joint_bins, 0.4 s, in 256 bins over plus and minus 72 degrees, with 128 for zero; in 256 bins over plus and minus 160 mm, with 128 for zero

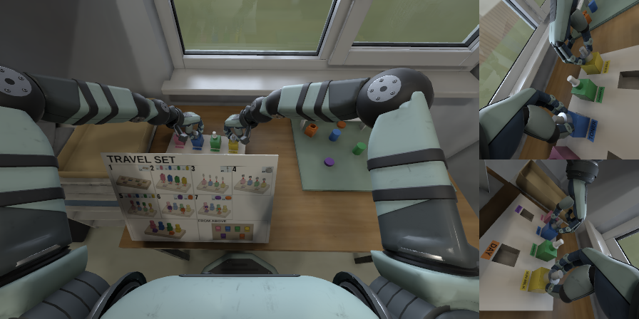R joints 112 7 41 82 12 -10 -56, 571 21 849, 0 0 -100, 59 81 0, 17, tips 11 24 104, 20 55 105, 5 52 105, -8 34 50. L joints 122 22 20 92 1 -6 -51, 586 162 849, 0 0 -100, -81 59 0, 17, tips 14 -23 104, 19 -52 105, 5 -54 105, -8 -34 51. Torso joints 680. Base. Head 0 57. Camera 125 1 1399, 54 0 -84, 0 -100 0

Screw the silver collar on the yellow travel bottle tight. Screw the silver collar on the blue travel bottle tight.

129 117 140 134 171 159 191 0 130 130 127 128 126 128 128 128 128 128 128 127 114 126 124 95 100 75 89 1 127 128 127 128 129 128 128 129 127 128 128 126 128 128 128 128 128 128
